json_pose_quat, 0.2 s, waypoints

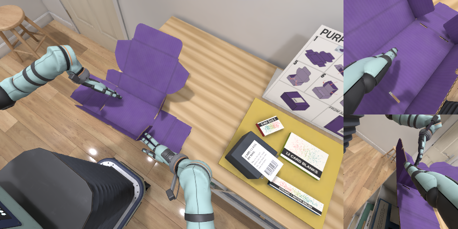R 378 -208 826, -5 25 -97, 25 94 23, 23, tips 47 87 62, 23 119 83, 3 127 87. L 404 87 851, -61 -39 -69, -79 30 53, 24, tips 46 -87 63, 23 -120 81, 3 -128 87. Base. Camera 328 -293 1440, 32 20 -93, 56 -83 1
{"right": {"position": [0.378, -0.208, 0.826], "rotation": [0.040, -0.121, -0.984, -0.121], "gripper": 0.023, "thumb": [0.047, 0.087, 0.062], "index": [0.023, 0.119, 0.083], "middle": [0.003, 0.127, 0.087]}, "left": {"position": [0.404, 0.087, 0.851], "rotation": [0.391, 0.590, -0.705, -0.051], "gripper": 0.024, "thumb": [0.046, -0.087, 0.063], "index": [0.023, -0.120, 0.081], "middle": [0.003, -0.128, 0.087]}, "base": [0.000, 0.000, 0.000]}

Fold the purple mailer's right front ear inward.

{"right": {"position": [0.359, -0.180, 0.839], "rotation": [0.179, -0.145, -0.966, -0.114], "gripper": 0.025, "thumb": [0.047, 0.088, 0.062], "index": [0.022, 0.122, 0.079], "middle": [0.003, 0.131, 0.083]}, "left": {"position": [0.398, 0.088, 0.841], "rotation": [0.415, 0.593, -0.685, -0.081], "gripper": 0.010, "index": [0.022, -0.121, 0.082], "middle": [-0.016, -0.108, 0.100]}}
